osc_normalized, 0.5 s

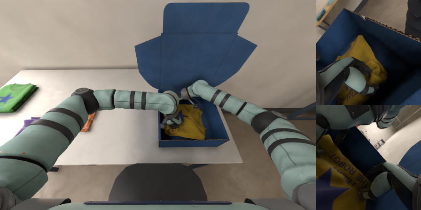R 497 -60 41, 0 34 -94, 0 94 34, 32, tips 12 17 105, 18 62 105, 3 62 105. L 364 -63 40, -1 37 -93, -4 93 37, 32, tips 13 -17 104, 18 -62 105, 4 -62 105. Base. Head 0 48. Camera 133 -1 566, 58 0 -82, 0 -100 0

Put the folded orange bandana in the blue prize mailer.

[-0.004, -0.004, 0.144, 0.000, 0.000, 0.000, 0.21, 0.000, 0.000, 0.000, 0.000, 0.000, 0.000, 0.000, 0.000, 0.000, 0.001, 0.001, 0.150, -0.027, 0.001, 0.000, 0.21, 0.000, 0.000, 0.000, 0.000, 0.000, 0.000, 0.000, 0.000, 0.000, 0.000, 0.000, 0.000, 0.000, 0.000]
